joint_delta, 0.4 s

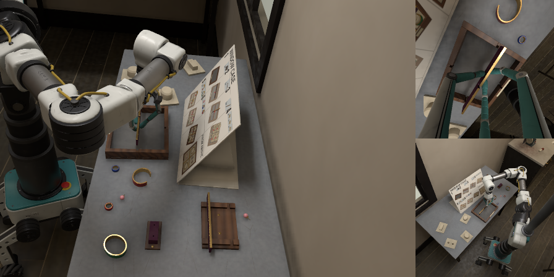R joints 114 79 -109 124 -81 90 63, 355 -290 895, -10 5 -99, -94 32 12, 15, tips 0 -6 199, 15 9 199, -16 9 200. Torso joints 281. Base. Camera 124 -1174 1707, 36 64 -68, 92 -38 12

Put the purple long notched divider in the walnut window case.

R489498490499490481493485t500506498i500496499m499497500
